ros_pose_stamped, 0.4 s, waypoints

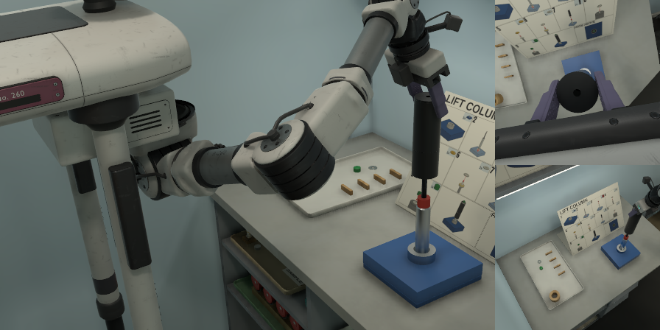R 696 -195 373, 38 -1 -92, -5 -100 -1, 49. Base. Camera -106 -1036 819, 40 81 -43, 87 -48 -8
pose: {position: {x: 0.6958, y: -0.1945, z: 0.3735}, orientation: {x: 0.981, y: -0.026, z: 0.194, w: 0.002}}
gripper: {position: 0.0491}
base: {forward: 0.0000, left: 0.0000, turn_left: 0.000}

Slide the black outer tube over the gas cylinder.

pose: {position: {x: 0.6952, y: -0.1942, z: 0.2993}, orientation: {x: 0.981, y: -0.026, z: 0.194, w: 0.001}}
gripper: {position: 0.0391}
